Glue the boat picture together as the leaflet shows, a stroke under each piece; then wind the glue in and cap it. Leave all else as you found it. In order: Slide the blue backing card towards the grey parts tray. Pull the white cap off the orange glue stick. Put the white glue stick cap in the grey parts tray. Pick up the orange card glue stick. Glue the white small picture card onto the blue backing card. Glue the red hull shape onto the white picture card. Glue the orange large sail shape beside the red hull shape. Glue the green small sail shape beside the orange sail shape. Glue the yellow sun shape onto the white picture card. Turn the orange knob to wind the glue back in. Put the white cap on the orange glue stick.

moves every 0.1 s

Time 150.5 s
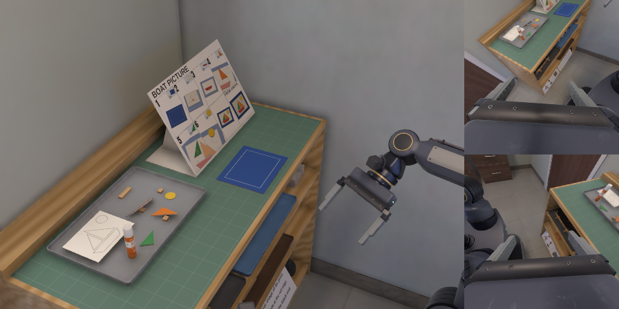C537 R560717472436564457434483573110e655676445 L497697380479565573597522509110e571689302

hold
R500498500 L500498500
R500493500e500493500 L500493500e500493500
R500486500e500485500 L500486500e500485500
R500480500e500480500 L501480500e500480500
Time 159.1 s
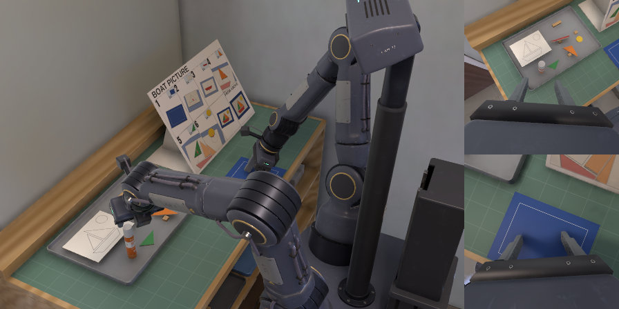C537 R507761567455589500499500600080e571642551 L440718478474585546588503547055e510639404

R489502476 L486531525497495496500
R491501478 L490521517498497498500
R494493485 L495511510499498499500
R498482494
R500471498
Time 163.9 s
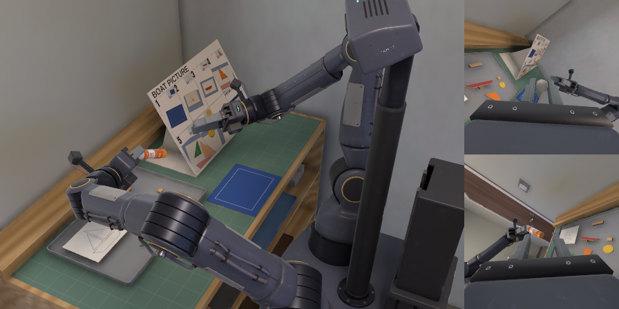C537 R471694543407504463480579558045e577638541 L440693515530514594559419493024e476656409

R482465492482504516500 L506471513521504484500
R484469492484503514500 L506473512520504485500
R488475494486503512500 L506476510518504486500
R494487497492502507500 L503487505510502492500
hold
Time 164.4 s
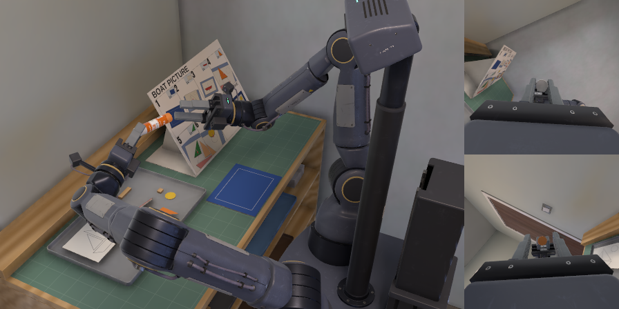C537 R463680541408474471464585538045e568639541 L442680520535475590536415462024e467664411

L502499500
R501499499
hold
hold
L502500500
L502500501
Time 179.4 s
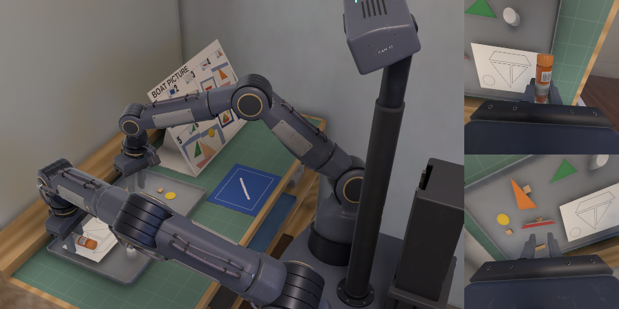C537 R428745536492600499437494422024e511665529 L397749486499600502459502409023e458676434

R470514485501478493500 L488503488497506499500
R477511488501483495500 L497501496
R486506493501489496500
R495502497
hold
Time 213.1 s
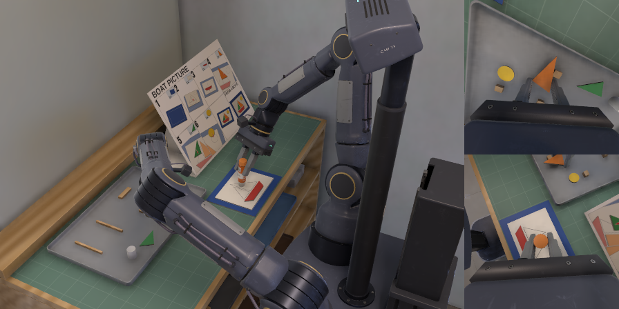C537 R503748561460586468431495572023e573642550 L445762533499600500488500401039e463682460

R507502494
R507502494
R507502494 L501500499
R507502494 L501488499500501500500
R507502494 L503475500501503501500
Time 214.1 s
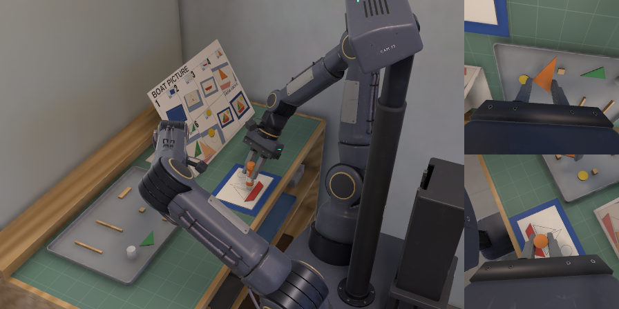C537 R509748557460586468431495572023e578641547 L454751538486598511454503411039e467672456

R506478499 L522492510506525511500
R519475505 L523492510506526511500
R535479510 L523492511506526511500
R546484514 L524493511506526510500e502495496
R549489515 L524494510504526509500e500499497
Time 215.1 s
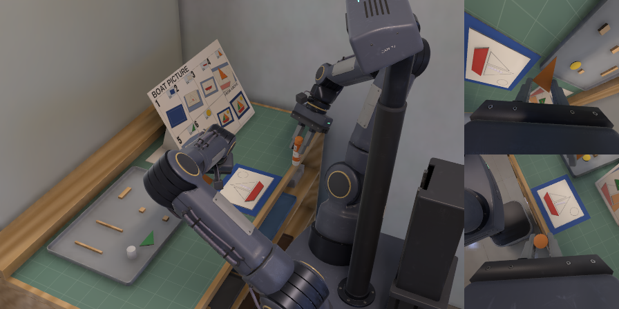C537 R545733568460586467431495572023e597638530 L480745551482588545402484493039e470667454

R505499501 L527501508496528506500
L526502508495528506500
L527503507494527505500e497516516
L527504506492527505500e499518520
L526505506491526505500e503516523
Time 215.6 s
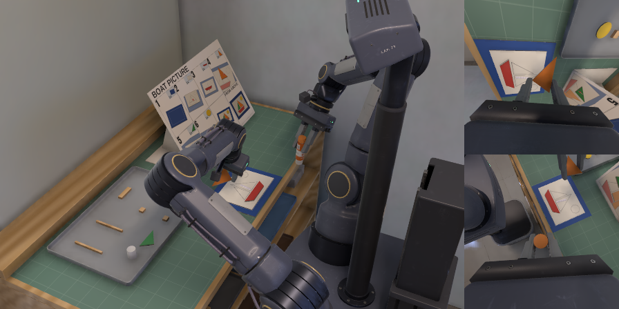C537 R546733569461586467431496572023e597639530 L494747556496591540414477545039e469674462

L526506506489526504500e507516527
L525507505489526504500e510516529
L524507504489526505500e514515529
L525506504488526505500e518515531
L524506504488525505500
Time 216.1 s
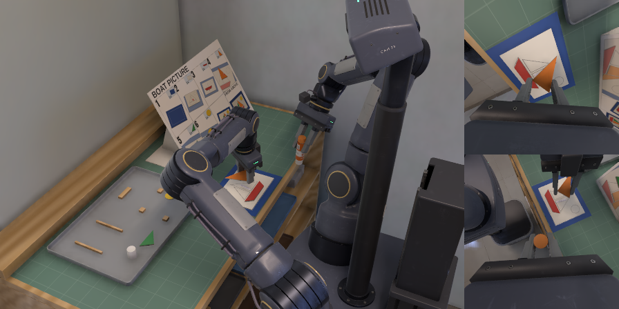C537 R546733569461586467431495572023e597638530 L508751560504598519448486585039e475683478

L523506505489525505500
L521506504490523504500
L519505503491520504500
L510502501495512502500
L503500500
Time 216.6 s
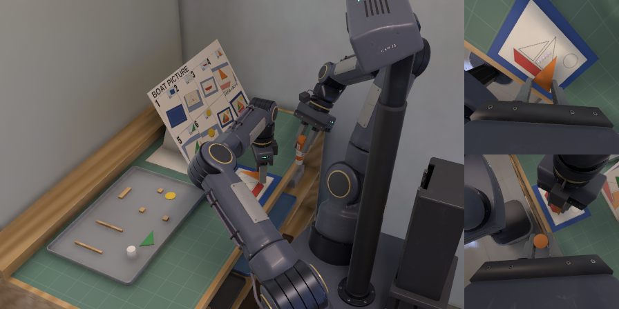C537 R546733569461586467431495572023e597638530 L518754562501600500485500599039e487688490

hold
hold
L491505497497500501500
L483510496495500501500
L484510497495499500500
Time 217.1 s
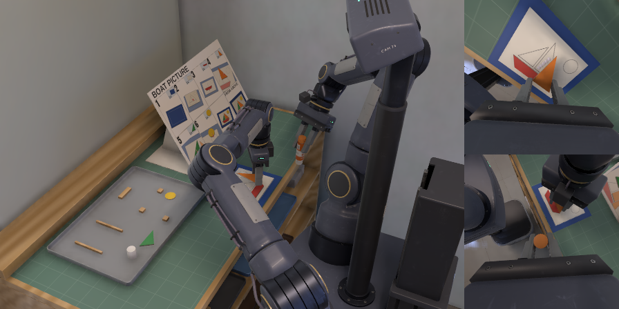C537 R546733569461586467431495572023e597638530 L515756562500600496485504599039e487690491

L489508497497499500500
L495507497
L498505498
L500504499500500500500
L501504499500500500510
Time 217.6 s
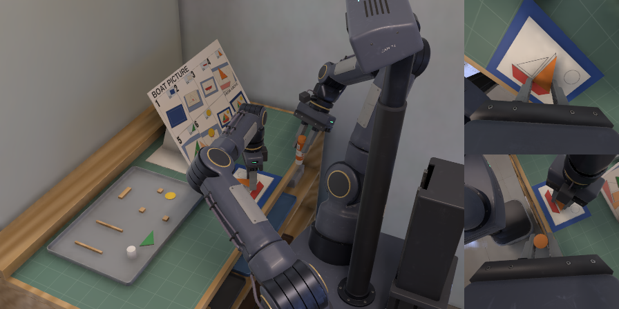C537 R546733569461586467431495572023e597638530 L511760561501600493484507599039e486692491

L501503499500500500508
L500500499
hold
hold
hold
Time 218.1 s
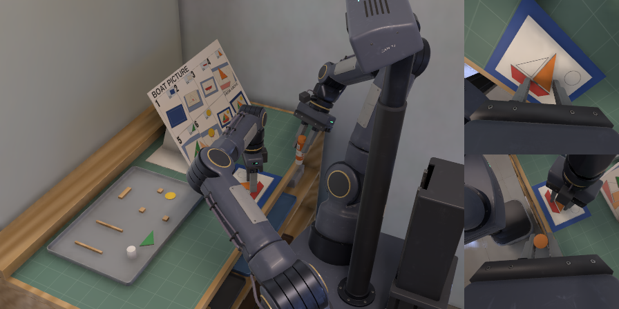C537 R546733569461586467431495572023e597638530 L511761561501600493484507598047e486692492

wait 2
L500498498
L498494495
L496491491e492497493
L494495487
L493501486
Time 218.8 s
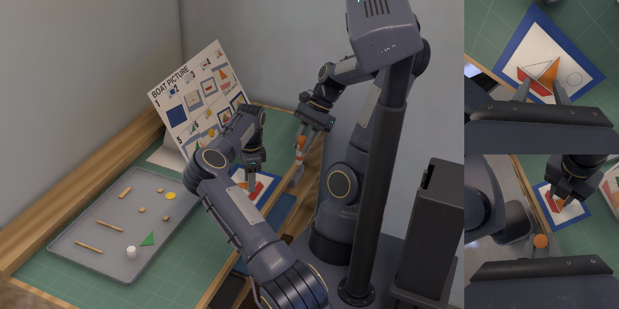C537 R546733569461586467431495572023e597638530 L510759558501600493484507598047e483691489

L496505490
L499508495
hold
L501503499
hold
hold
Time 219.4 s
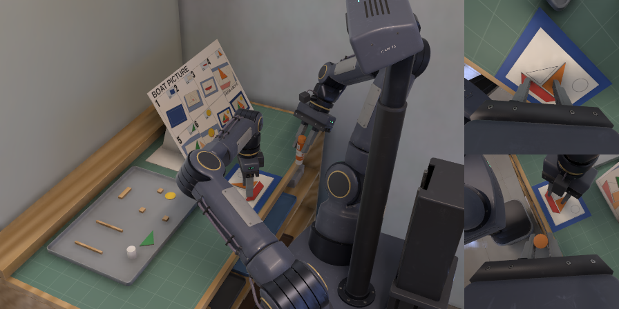C537 R546733569461586467431495572023e597638530 L508761555500600493484507599046e481691487

L500490499
L497477497501499500497
L484472490509494502497
L470478481517489504500e468474455
L462482476521486505500e466474444
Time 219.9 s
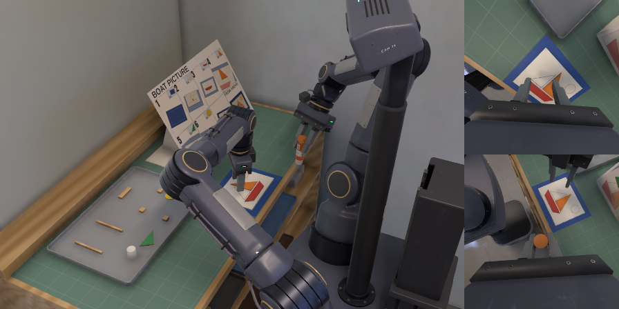C537 R546733569460586467431495572023e597638530 L499750550496599510473489596044e473682475

R498499498500501500500 L462486475521485505500e474474442
R488500498500506499500 L459487473521484505500e480475440
R475502497499512499500 L458489472518484504500e487479444
R463503495499518499500 L456492469513483502500e491484448
R456503495499521499500 L457495467508483500500e494489454
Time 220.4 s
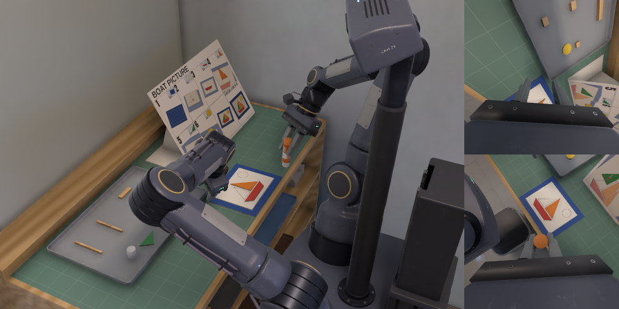C537 R533735568456586475447498585023e597639531 L476745534480590538448457574044e464669444

R460503495499519499500 L456499465502483497500
R471502496499515500500 L457503464497483494500
R484500497499509501500 L458508463491482490500
L461510463486483488500e490512488
R500499500500500500500 L462511464484484487500e489516494
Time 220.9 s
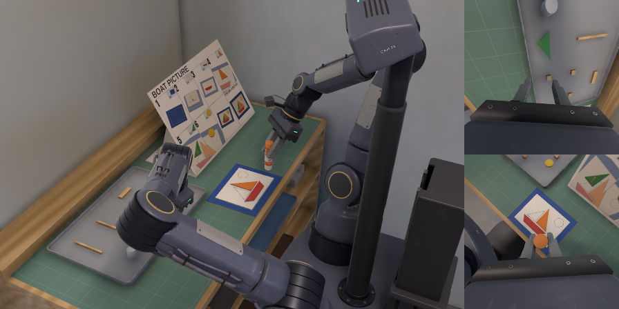C537 R522736566452586481464500593023e595639533 L453748514486597519421477557044e461670428

L466511466485485487500e490516499
L471509471487487489500
L480506479490491492500
L490502488494496496500
L498500496498499499500
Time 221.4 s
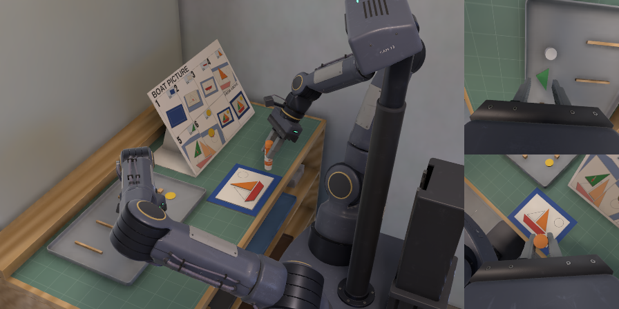C537 R522736566453586481463500593023e595639533 L441752503500600500410500544044e457676428

hold
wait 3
L500499500
hold
L500500500
hold
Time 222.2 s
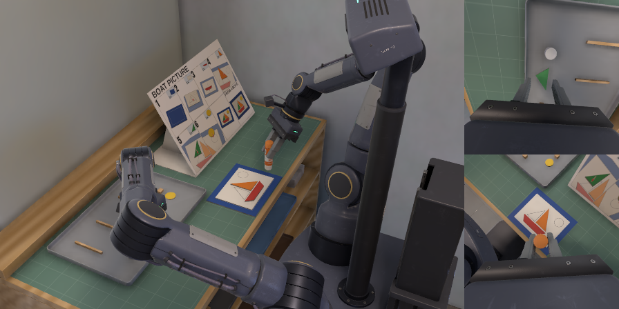C537 R522736566453586481463500593023e595639533 L441752503500600500410500544044e457676428

hold
hold
R491505494501500500500 L500509500
R479510488 L500520500
R468515483502500501500 L500521499
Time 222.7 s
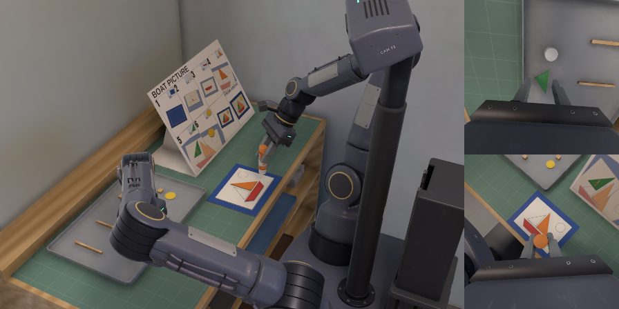C537 R516739563453586482463499593023e593639536 L441758503500600500410500544044e456678429

R462518480503500502500 L501516499
R466517481 L501512500
R474513485501500501500 L501509500
R485509490501500501500 L501504499
R495507496 L501501499501500500484
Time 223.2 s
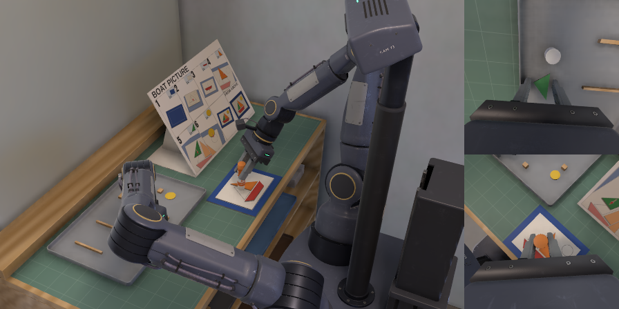C537 R502747555452586485463496593023e582640545 L441762503500600500410500544043e455680430

R499506499
R500506499
R502503497
R503503494 L500501500500500500500
R504503492
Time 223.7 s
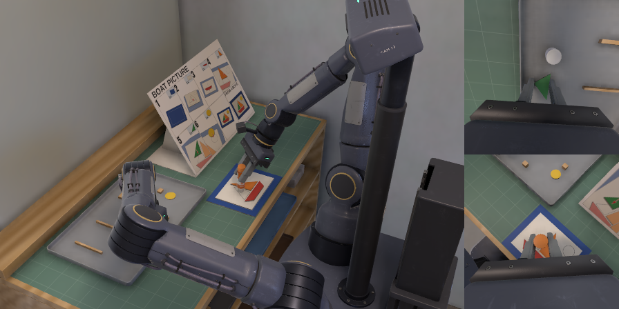C537 R502748554451586486463494593023e581640545 L441762503500600500410500544031e455680430

R504503492
R504503492
R504503491499500499500 L500499500
R504503492 L500489500
R504503492 L502476502501499500500e504492496
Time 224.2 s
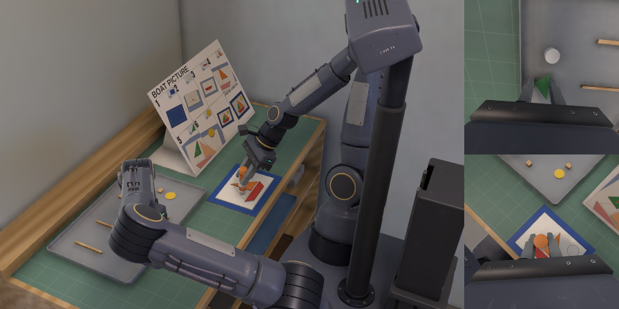C537 R503748552450586486464494593023e582640544 L441761503500600500410500544031e455680430

R505503491 L513471512507495502500e506487493
R505503491 L523474523513490504500
R504503491 L531481531518487504500
R504500492 L535486536520486504500
R504488494 L536488538520484505500e513482508
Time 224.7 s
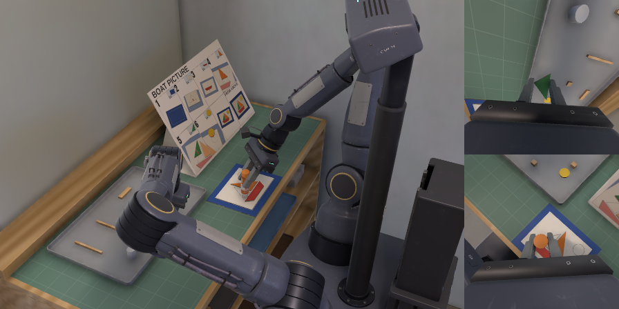C537 R505748548451586485463496593023e584639543 L455748519489596527404483521031e461670428

R507475500 L538488539518483504500e515482517
R524474511 L540491537514483502500e517484529
R543481521 L541496536508483499500e517489539
R553487525 L542501536502482496500e516497549
R554491526 L541504534497482493500e515506553
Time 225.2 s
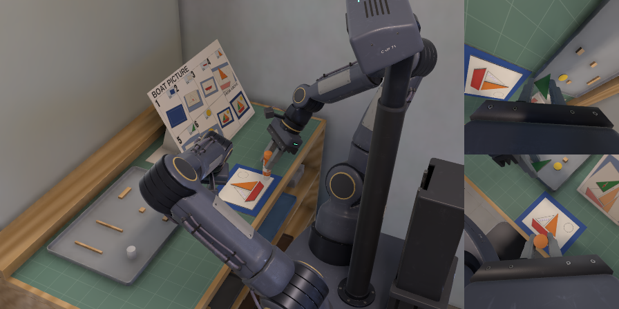C537 R521737556451586485464495593023e601639530 L475746538478590537402481488031e469664446

R553492526 L540508531491483490500e516514556
R552492525 L541511530487483488500e517522558
R543493520 L540512527485485487500
R533494516 L540512526485485486500
R518497508 L534510522487488489500
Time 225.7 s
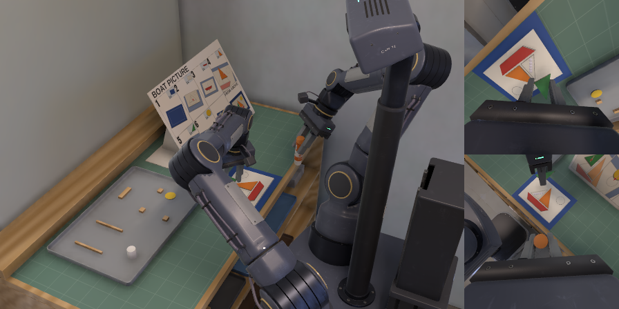C537 R546733570451586485464496593023e606640521 L498752556494600507409498458031e479675476

R506499501 L525507515491491492500
L513503507495495495500
L504500502
hold
hold
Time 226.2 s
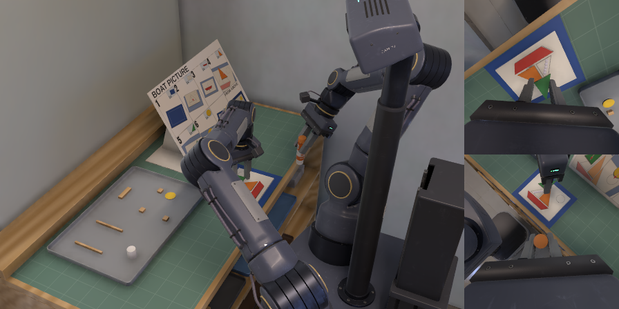C537 R546733570451586485463496593023e606640520 L503754560500600500412500453031e484681485

L504504490502500497500
L508509482504500495500
L507509483503499495500
R501499499 L506508488502500496500
L504507493
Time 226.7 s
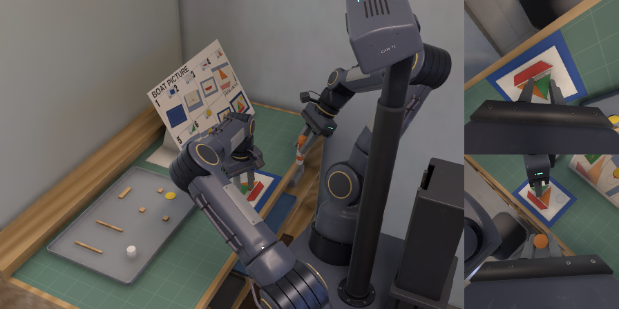C537 R546733570451586485463496593023e606640520 L507758553507600505412508453031e479680479

L501505497500500499500
L500505499
L500505499500500500510e497506501
L500502499500500500508
L500500499
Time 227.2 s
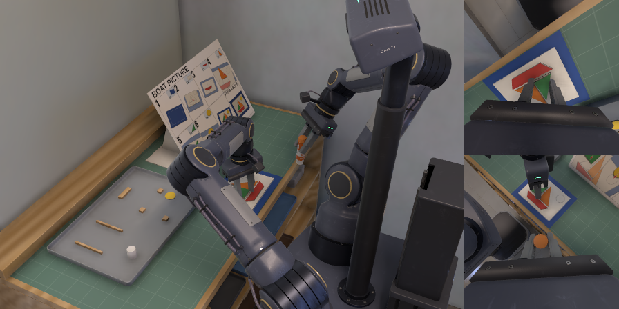C537 R546733570451586485463496593023e606640520 L506761553508600504412509453031e477682479

hold
hold
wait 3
L501499499
L503494501
L506490504
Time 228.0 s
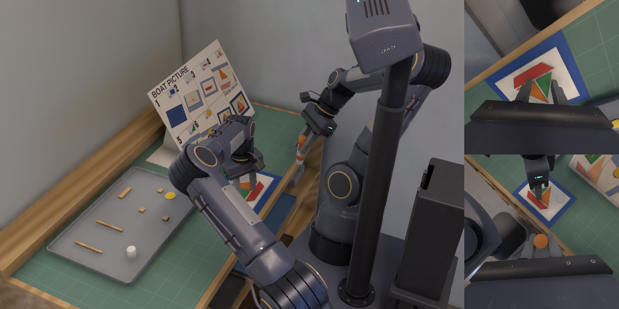C537 R546733570451586485463496593023e606640520 L507759554508600504412509453039e478681480

L508494507
L509502507
L506507504
L502508501
hold
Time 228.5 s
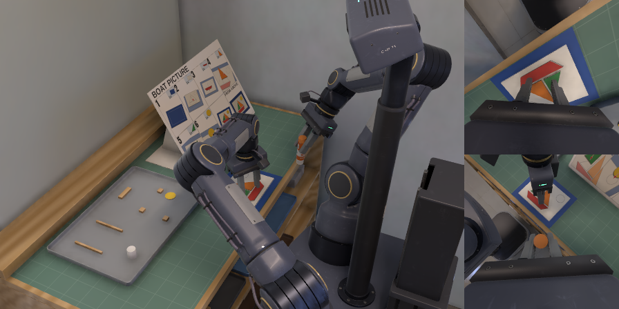C537 R546733570451586485463496593023e606640520 L510761557508600504412509453039e481683483

hold
hold
L499489499501500500500
L495476499503501501505
L481471499510503506500
L465475500517506512500e486476468
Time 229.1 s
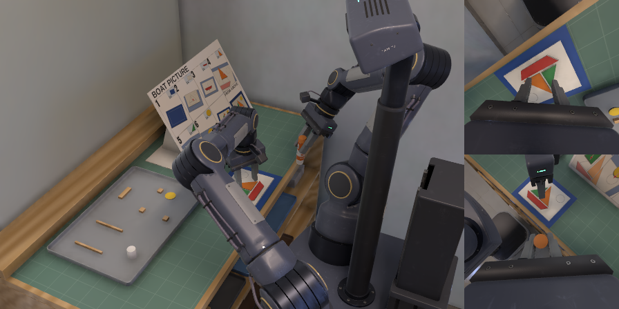C537 R546733570451586485463496593023e606640520 L506753557503599511411508455044e480677478

L456479500521507514500e483478463
R498500498500501500500 L452482500521508514500e484480461
R488501495500505500500 L449487498515509512500e483490466
R476501490499510500500 L447492496508510509500e481501473
R464502485498516500500 L446500494497511504500e480514485
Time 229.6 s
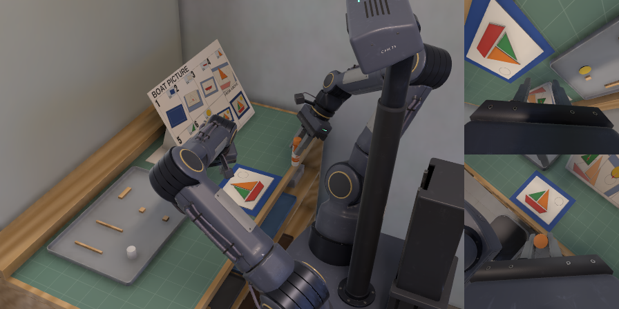C537 R541734568451586488471497596023e606640520 L479745556486590541404497472044e470670459

R458503482498519500500 L447507491487511500500e482525501
R462503484498517500500 L453512490480510496500e489531517
R472501488499513501500 L459513489476508494500e498532530
R485500493499507501500 L468511490478507495500e505530534
L476509492483506496500
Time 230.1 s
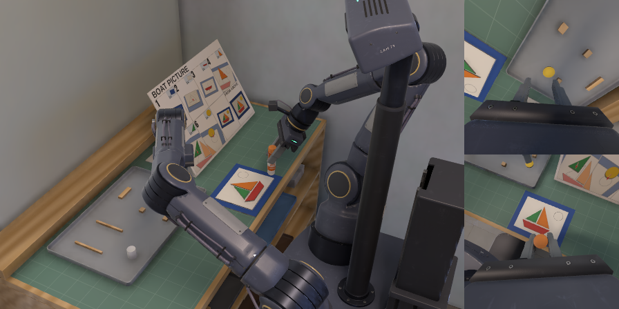C537 R524736561449586498497500600023e604639522 L454750551498600509400499490044e466685468

L486505495490504498500
hold
hold
hold
R491504507501500500500 L501510500500492501500
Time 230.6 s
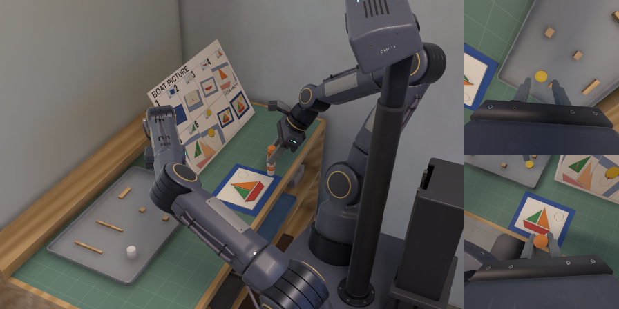C537 R524736561449586498497500600023e604639522 L451752550500600500400500494044e468689473

R480510516502500500500 L501520501500485501500
R470516524502500499500 L500522501500486500500
R465517528503500500500 L501516500500490500500
R467515526 L501512499500495500500
R474512521502500500500 L501508499
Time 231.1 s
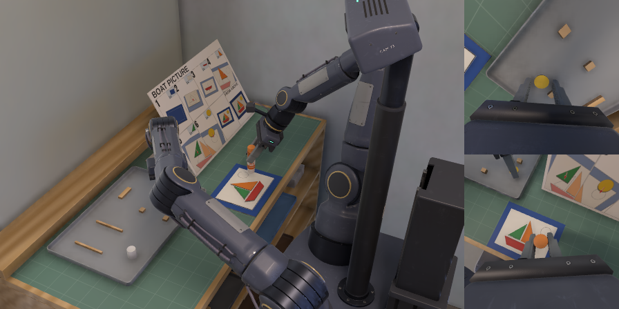C537 R508744574450586501497497600023e586639542 L451762551500600500403500474044e467693475

R484509512 L501504498
R493507504 L501502498500500500484
R499506500
R501506499
R501503497
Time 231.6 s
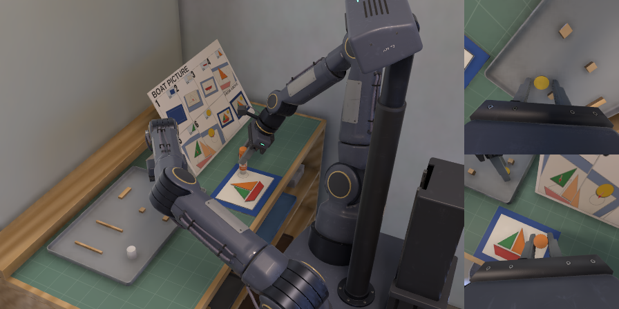C537 R503748577449586502497496600023e580641548 L451762551500600500404500473044e467693475

R501502494501500500500
R501502491
R501502490
R501502491
R501502491 L500500499
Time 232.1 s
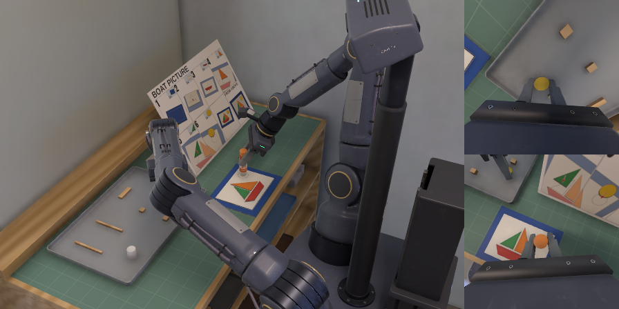C537 R503748575449586503497494600023e581641547 L451762551500600500404500473031e467693475

R501502490 L500489499
R501500491 L502477501501501501500
R502489493 L512471508507504504500
R504477500 L522474514513508508500
R513475516 L530478519518511510500e498476481
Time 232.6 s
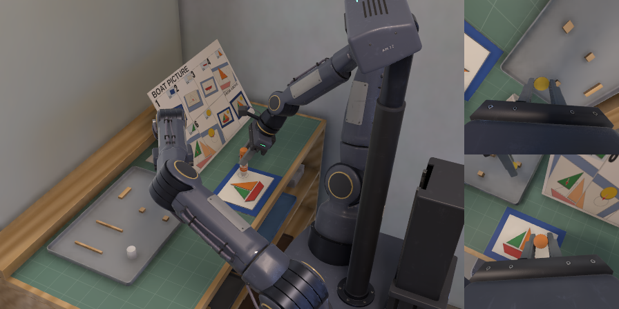C537 R504744572449586503497495600023e585640543 L456752555493599510402496479031e468685471

R523481532 L535484523520513510500
R528487541 L539487526519514510500
R530491544 L544488526516515509500
R531493544 L546494525508516506500
R532492545 L549500524500517504500e515508525
